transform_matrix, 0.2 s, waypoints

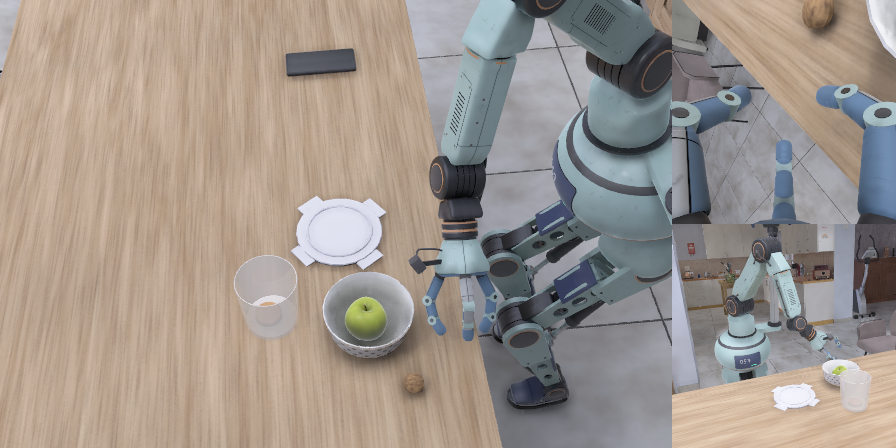R 310 383 828, 3 73 -68, -3 -68 -74, 66, tips 0 -41 147, 35 20 147, -36 21 147. Camera 538 1136 2040, -2 -64 -77, -100 8 -4
matrix: 0.999 -0.033 0.029 0.310 -0.044 -0.677 0.735 0.383 -0.005 -0.735 -0.678 0.828; gripper: 0.066; thumb: 0.000 -0.041 0.147; index: 0.035 0.020 0.147; middle: -0.036 0.021 0.147

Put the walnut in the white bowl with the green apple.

matrix: 0.999 -0.039 0.030 0.310 -0.048 -0.687 0.725 0.383 -0.008 -0.726 -0.688 0.829; index: 0.036 0.020 0.147; middle: -0.035 0.021 0.147
